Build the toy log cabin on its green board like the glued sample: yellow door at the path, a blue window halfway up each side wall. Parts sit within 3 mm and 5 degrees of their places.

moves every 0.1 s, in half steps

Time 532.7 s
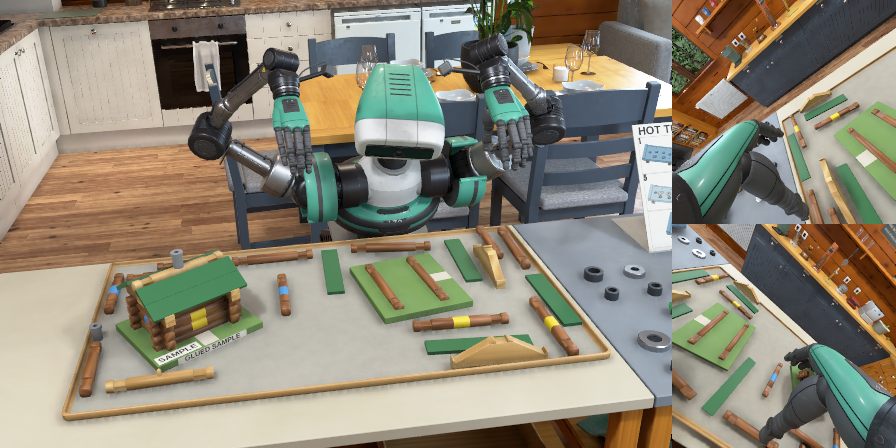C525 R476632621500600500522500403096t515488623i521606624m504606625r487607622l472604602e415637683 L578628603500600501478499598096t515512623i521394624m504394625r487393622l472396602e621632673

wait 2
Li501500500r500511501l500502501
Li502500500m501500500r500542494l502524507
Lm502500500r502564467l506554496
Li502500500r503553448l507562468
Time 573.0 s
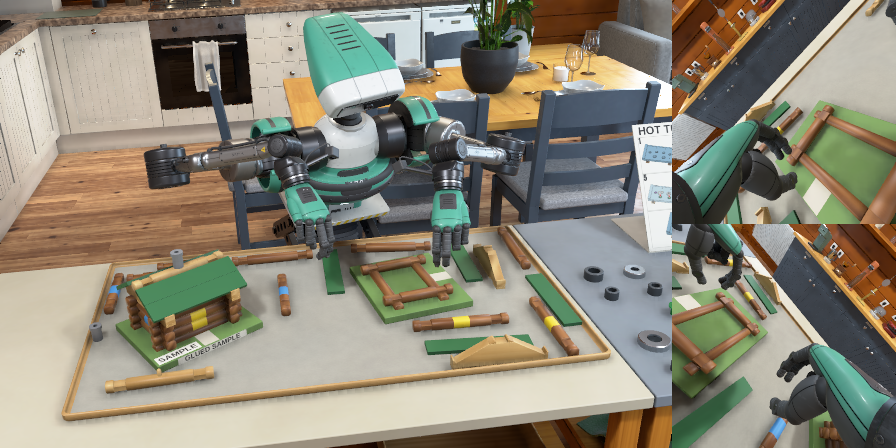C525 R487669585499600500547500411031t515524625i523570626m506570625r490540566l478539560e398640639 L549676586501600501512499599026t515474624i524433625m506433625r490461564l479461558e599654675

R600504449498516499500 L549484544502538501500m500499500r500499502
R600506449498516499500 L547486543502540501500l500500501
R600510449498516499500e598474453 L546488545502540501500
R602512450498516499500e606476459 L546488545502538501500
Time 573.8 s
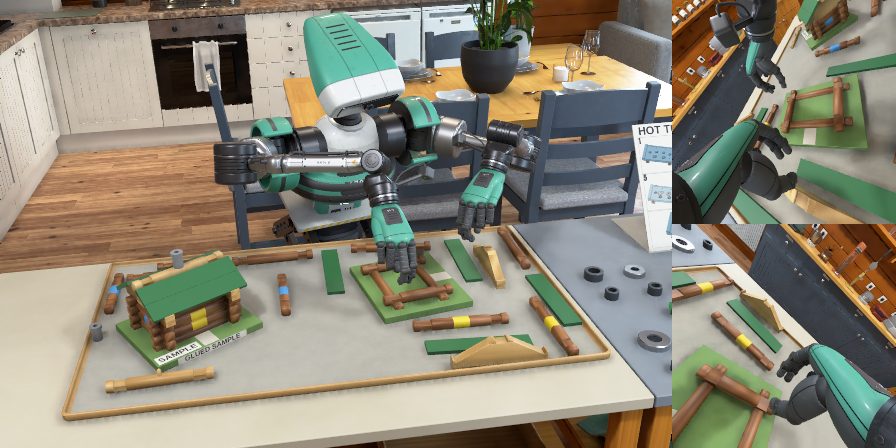C525 R529674565500600501526501403031t515524625i523570626m506570625r490540566l478539560e443633620 L568671604500600501563499578026t515474624i524433625m506432625r490460566l478461560e612658691

R598530450498516499500 L549500544502538501500
R594536452498514499500e630520510 L549502544503540499500e516502525
R584538458497512501500 L546504545501540498500
R569534464496510500500 L546506545500538500500
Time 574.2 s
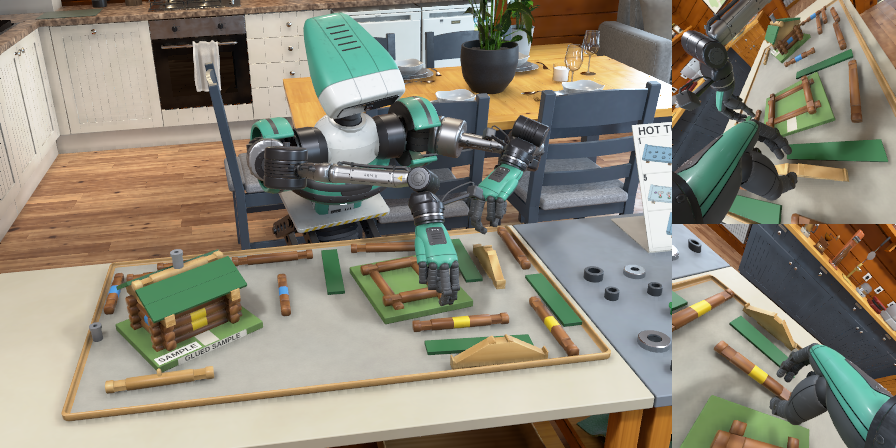C525 R548681555500600501516501401031t515524625i523570626m506570625r490540566l478539560e470637622 L578672613501600501582499557026t515474624i524433625m506432625r490460566l478461560e616659696

R546532476497508498500 L546510545502538501500
R524530486 L546516545503538499500
R507518492 L544528544503538499500
L545540542503538499500
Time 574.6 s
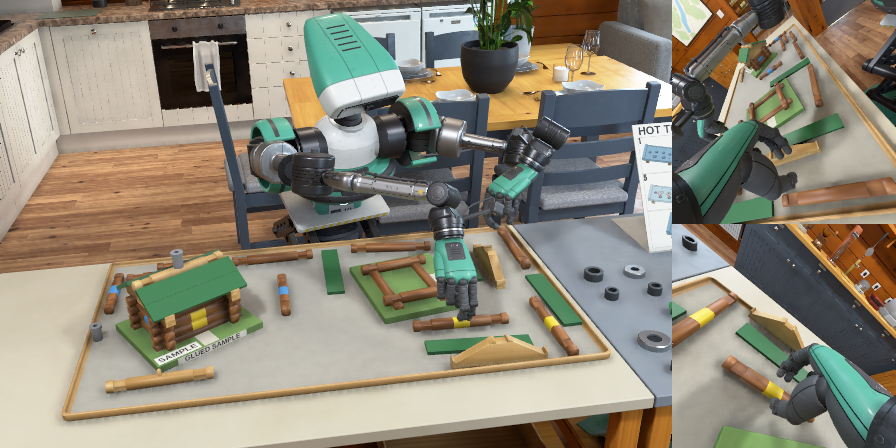C525 R555687552500600501512501401031t515524625i523570626m506570625r490540566l478539560e481642625 L588675622501600501595499532026t515474624i524433625m506432625r490460566l478461560e618662701

R498500499 L542548540502534501500
R500500500 L534548533502528501500
L524542523501520498500
L514534512501512498500e503504511
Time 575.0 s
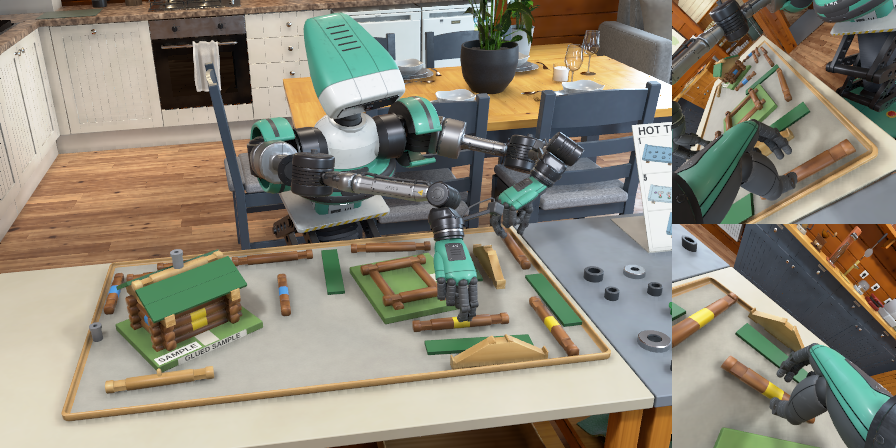C525 R555687551501600500512500401031t515524625i523570626m506570625r490540566l478539560e481643625 L595685629500600502599499512026t515474624i524433625m506432625r490460566l478461560e619665705

L505520507
L501506503
hold
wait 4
L497498501
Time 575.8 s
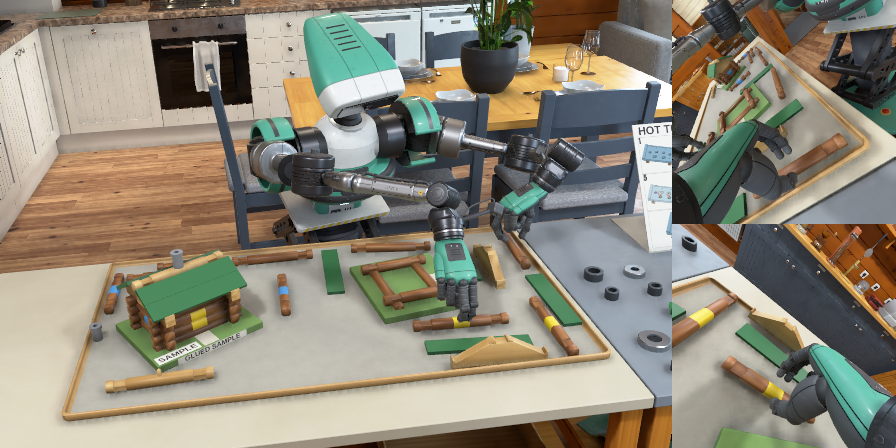C525 R555687551501600500512500401031t515524625i523570626m506570625r490540566l478539560e481642625 L596687630501600502599499510026t515474624i524433625m506432625r490460566l478461560e619665706

hold
L500498500
hold
hold
R498512499500502500500 L499514502497502501500
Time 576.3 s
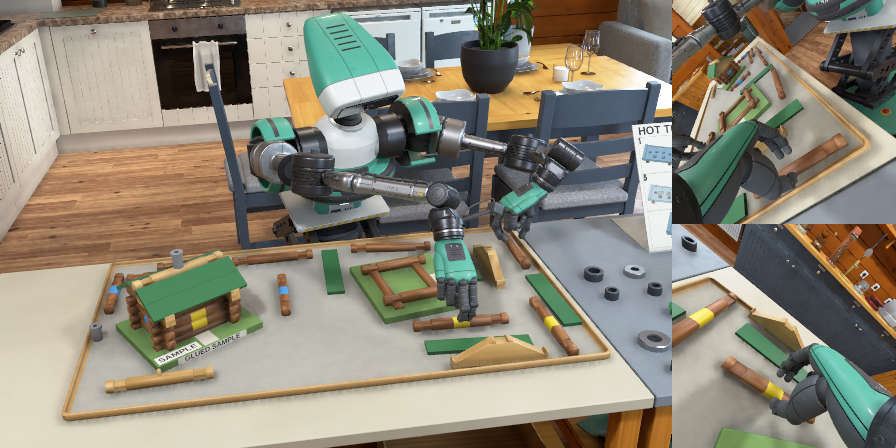C525 R555687551501600500512500401031t515524625i523570626m506570625r490540566l478539560e481642625 L596687630501600502599499510026t515474624i524433625m506432625r490460566l478461560e619665705

R498526499501502503500 L499528502496502502500
R500532500 L500532500
R500524500t500504500i501496500m500497500 L500524500t500497500i500502500m500502500
R497514501t500506500i501494500m500495500 L502514501t500495500i500504500m500504500
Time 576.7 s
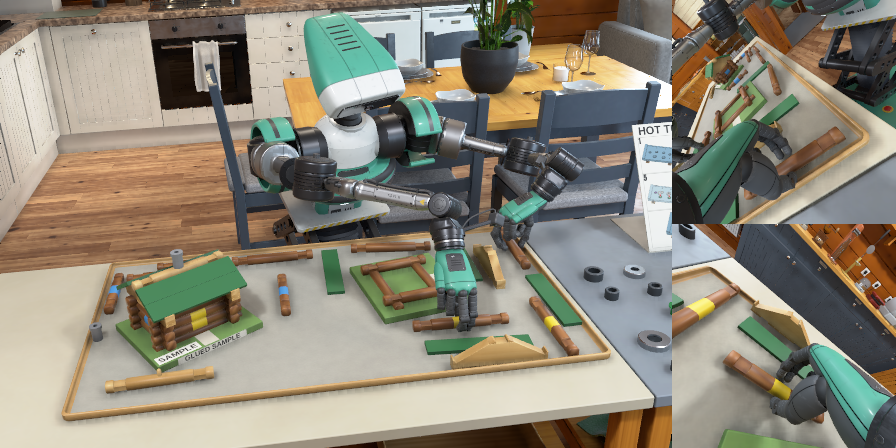C525 R555693551499600501511501401028t515526625i524568626m506569626r490540566l478539560e482645625 L596693630500600500600500509024t515472624i524434625m506433625r490460566l478461560e619667707

R497506501t500506500i500494500m500495500 L502508501m500504500
R499502502t500506500i500493500m500494500 L502504501t500496500i500504500m500505500
Rt500505500i500493500m500494500 Lt500501500i500504500m500505500
Rt500503500i500498500m500494500 Lt500501500i500499500m500502500
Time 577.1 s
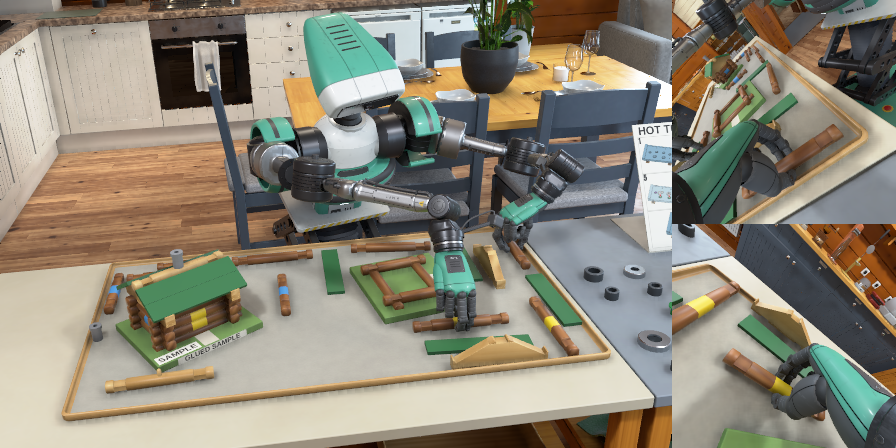C525 R555694551500600500511500401017t515530625i524562627m506563626r490540566l478539560e481645625 L596694630500600500600500509018t515470625i524438625m506438626r490460566l478461560e619668707

Rt500505499i499496499m500498499 Lt501493498i499502499m500502499l500500499
Rt501512496i498493497m500496497r500500498l501500498 Lt501485496i499505499m500504498r500500497l501500497
Rt501519493i498490496m499493496r500500497l501500497 Lt502480493i499508497m500507496
R500500500t502521493i498489496m499492496 Lt502482494r500500497
